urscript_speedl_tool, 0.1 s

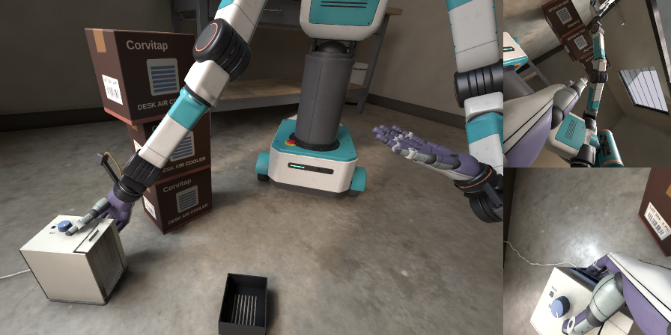R -383 440 426, -56 42 -71, -25 73 63, 93, tips 18 -9 122, 21 98 121, 4 99 123, -12 99 120, -28 97 101. L 346 118 428, -35 -94 5, 78 -32 -54, 27, tips 56 -104 74, 27 -141 92, 5 -150 97, -17 -142 92, -40 -121 80. Camera 575, 3 49 87, 100 -5 0

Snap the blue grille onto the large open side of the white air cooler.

speedl(in_tool([0.000, 0.000, 0.000, 0.00, 0.00, 0.00]), a=5) # right
rq_move(41) # right
set_thumb([0.000, 0.000, 0.000]) # right
set_index([0.000, 0.000, 0.000]) # right
set_middle([0.000, 0.000, 0.000]) # right
set_ring([0.000, 0.000, 0.000]) # right
set_little([0.000, 0.000, 0.000]) # right
speedl(in_tool([0.000, 0.000, 0.000, 0.00, 0.00, 0.00]), a=5) # left
rq_move(182) # left
set_thumb([0.000, 0.000, 0.000]) # left
set_index([0.000, 0.000, 0.000]) # left
set_middle([0.000, 0.000, 0.000]) # left
set_ring([0.000, 0.000, 0.000]) # left
set_little([0.000, 0.000, 0.000]) # left
